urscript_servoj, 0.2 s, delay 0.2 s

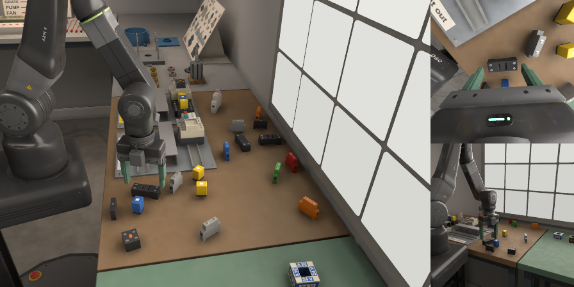R joints 26 31 121 0 27 98, 302 -192 900, 0 0 -100, 83 -56 0, 84. Torso joints 493. Base. Camera 135 -936 1494, 37 76 -54, 90 -43 3
servoj([0.4600, 0.5442, 2.1185, 0.0042, 0.4771, 1.7070])
rq_move(61)
set_torso([0.493])
set_base([0.000, 0.000, 0.0000])

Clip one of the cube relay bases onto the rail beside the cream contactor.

servoj([0.4568, 0.5890, 2.1227, 0.0048, 0.4280, 1.7098])
